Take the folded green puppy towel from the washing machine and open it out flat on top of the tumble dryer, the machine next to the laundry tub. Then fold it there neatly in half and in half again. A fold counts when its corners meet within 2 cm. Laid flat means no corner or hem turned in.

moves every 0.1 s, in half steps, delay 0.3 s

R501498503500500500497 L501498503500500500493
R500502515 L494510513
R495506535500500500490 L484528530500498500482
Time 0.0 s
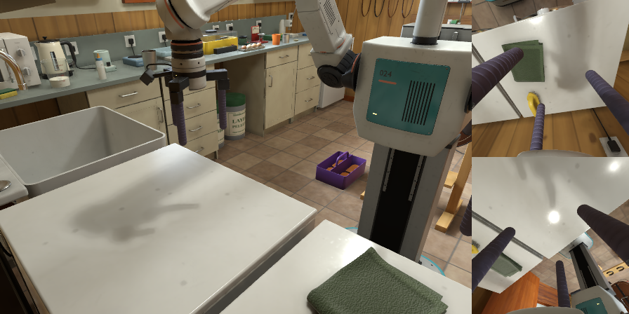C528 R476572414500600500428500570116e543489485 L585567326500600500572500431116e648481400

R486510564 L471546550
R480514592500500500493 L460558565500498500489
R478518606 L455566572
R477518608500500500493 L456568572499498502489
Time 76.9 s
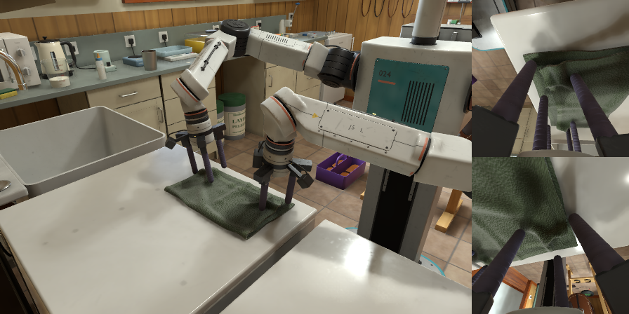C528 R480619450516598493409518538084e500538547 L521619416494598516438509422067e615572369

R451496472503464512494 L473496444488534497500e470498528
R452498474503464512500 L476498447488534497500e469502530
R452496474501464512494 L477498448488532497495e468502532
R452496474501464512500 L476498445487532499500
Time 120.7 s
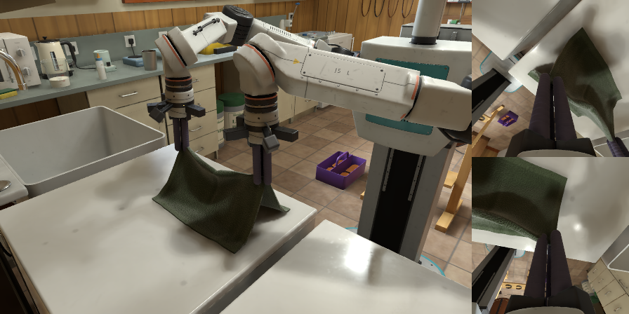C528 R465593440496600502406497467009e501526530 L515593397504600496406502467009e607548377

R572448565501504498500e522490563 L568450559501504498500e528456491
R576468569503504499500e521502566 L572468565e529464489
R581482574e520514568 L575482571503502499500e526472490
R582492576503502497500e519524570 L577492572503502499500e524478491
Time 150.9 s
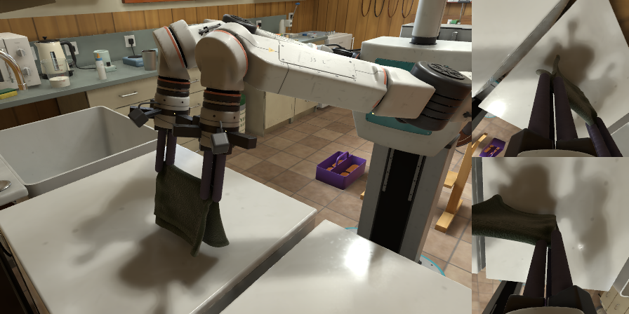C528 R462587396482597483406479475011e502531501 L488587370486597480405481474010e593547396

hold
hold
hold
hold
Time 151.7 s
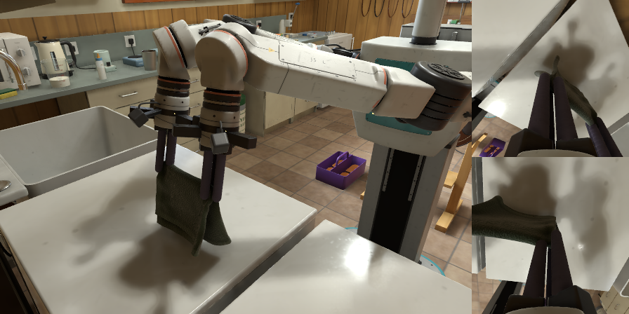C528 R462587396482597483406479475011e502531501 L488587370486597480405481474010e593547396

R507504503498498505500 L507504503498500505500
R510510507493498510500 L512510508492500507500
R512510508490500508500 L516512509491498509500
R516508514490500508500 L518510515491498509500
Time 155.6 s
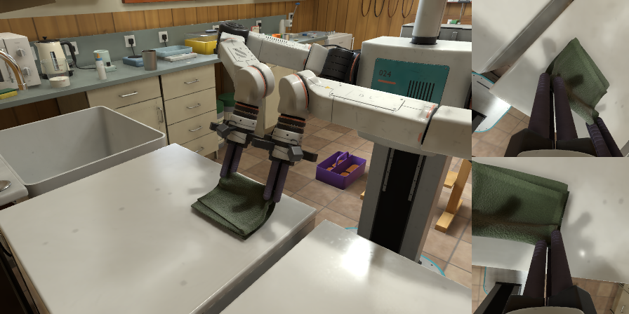C528 R494612429472592473409466478011e498539542 L520612403475592469408468477010e616559367

R523516521510498492500 L523516521509500491500
R518508515508498493500 L517508516508498493500
R511504509504500495500 L511502509506498496500
R505500504503500499500 L505500502503500497500
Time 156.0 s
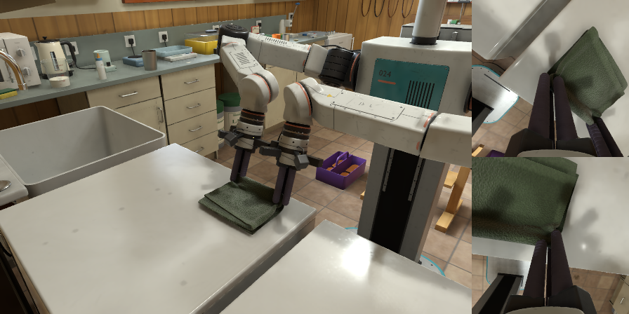C528 R500619435477595478407472476011e498541544 L526618410481595475407474475010e617562366

hold
hold
L502492501
L504488502500500500524
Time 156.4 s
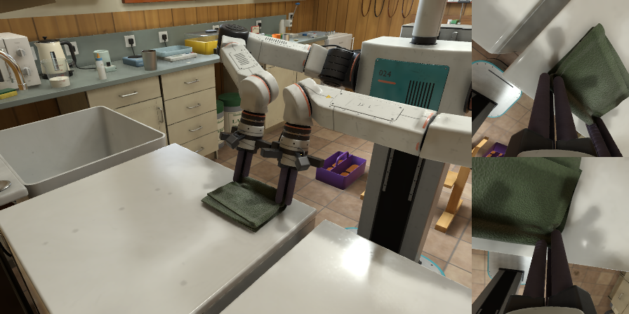C528 R501620437480596481406475475011e498541544 L528619411484596477406478474010e617562366

L504490500
hold
R504498500
L500496500502502501504
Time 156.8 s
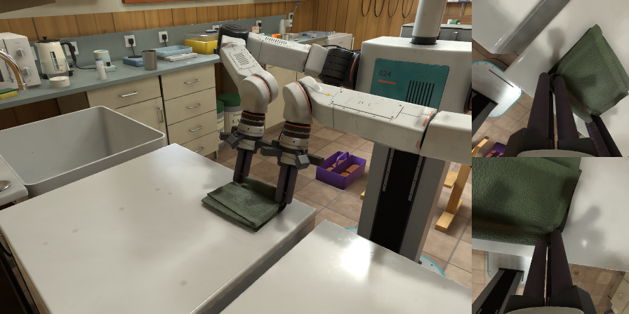C528 R501620437480596481406475475011e498540544 L528618411484596477406478474020e617561367

L499482497502506501500
L497468492502512501507e506504496
R502496501501500498500 L491452485504524502500e510506492
R502498501499500497500 L484446482504534502503e512508492
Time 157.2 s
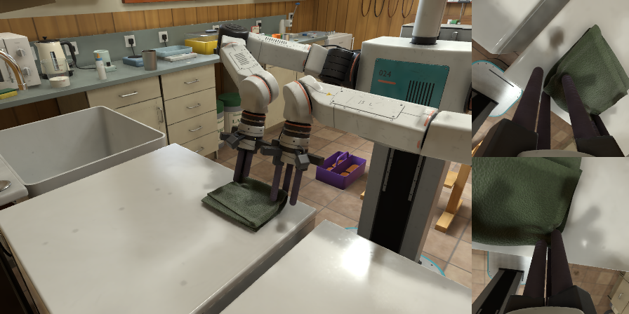C528 R502620437480596481406475475011e498540544 L528618411483596478406478475039e617561366

R503498499497498497500 L472456485502538501500e497516503
R503498499495498496500e499518508 L463476490500538500500
R502500501496498494500e499518513 L458492492500536500500
R502500501496498494500 L456496491498536499505
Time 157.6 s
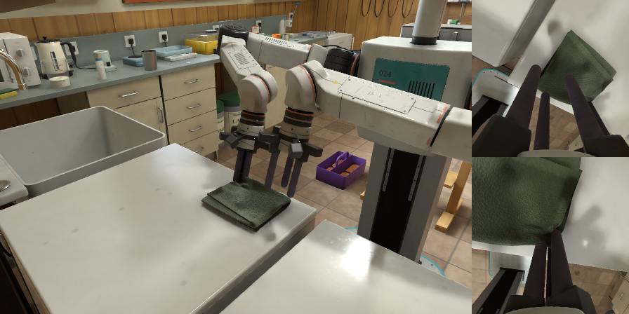C528 R502620437481596480406476475011e498541545 L524607408479596484403478495049e619561365

R503498499494498495500 L456498491497538501500
R504498500494498495500 L457498494497538501500
R504498500496498494500 L458498496497538501500e476526524
R503498499496496494500 L455498497497538501503e471528531
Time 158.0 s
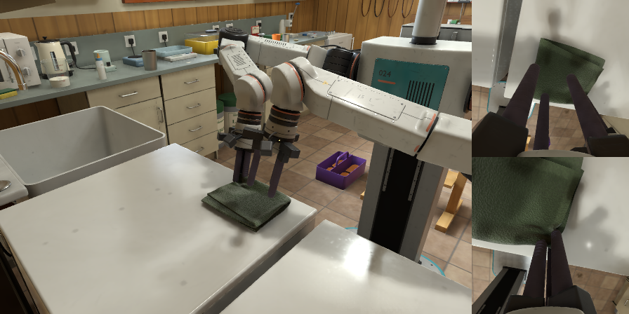C528 R501620436485596476406479474011e498543547 L514606406477597490405479523054e615566368

R503498499496498494500 L455500502499536502500
R502498501495498496500 L456500509498536504500
R504498502497498497500 L458502514498538505500
R504498500497498497500 L459502523500538504500e470516537
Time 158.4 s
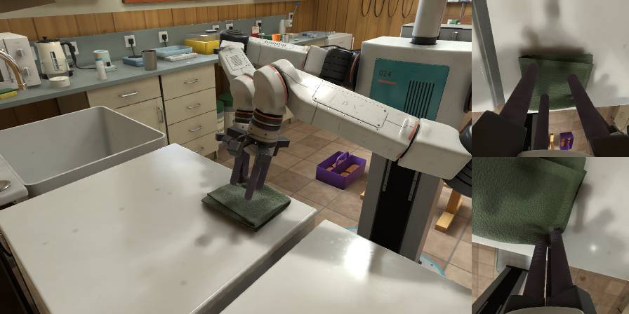C528 R502620436490596472405482473011e499545551 L504606405475597497416480550057e609570374

L459504532500536504500e465516543
L459504538499536506500e467512544
R502498501 L459504543501538507500e469508545
L461506548501538507500e467506549
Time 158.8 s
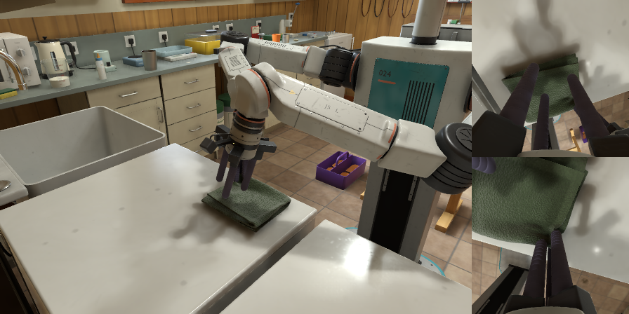C528 R502620436492595470405484473011e499547553 L494607409473596504434478572057e603573381

R502498501499500502500 L460508550502536505500
L461506548503534503500
L471502535502528505500e476480539
R504498500501500498500 L483500523499518508500e491486516
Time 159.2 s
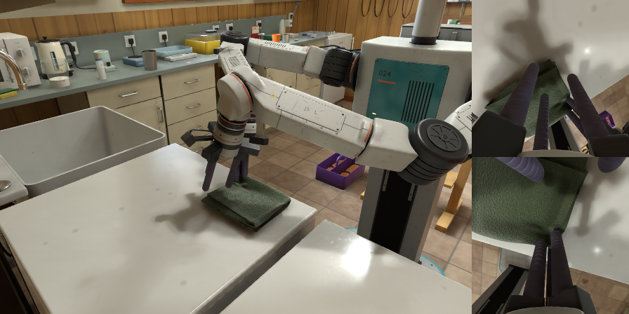C528 R502620436492595469405483473011e499547553 L484609419472595513458476588057e596575391

L495498511
L502498505
R503498499503498499500
hold
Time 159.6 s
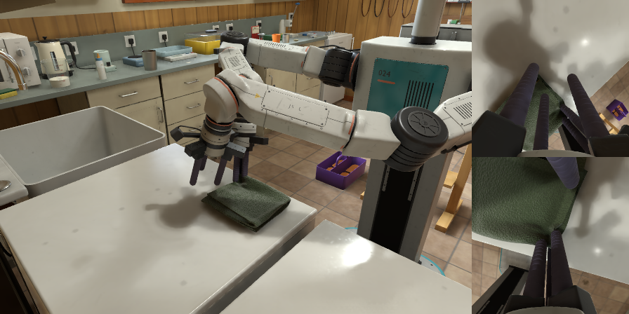C528 R502620436492595468405483473011e499547554 L478610426472594519476474594057e591571399

hold
L504512500
L505528498
L503536497
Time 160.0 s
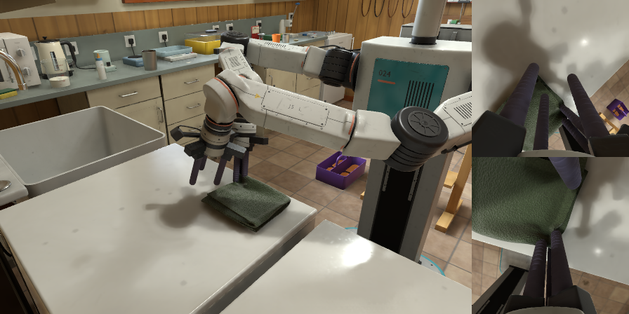C528 R502620436493594468405483473011e500547554 L477610426472594519476474594057e591571399

L503530497499500502500
L505518498
L503506497
L498500495
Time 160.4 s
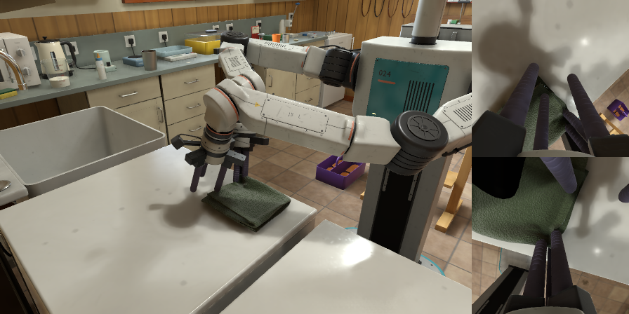C528 R502620436492595469405483473011e499547553 L478617426473594520477473593057e591574399

L493498490
L492498488
L492498488
L492498488
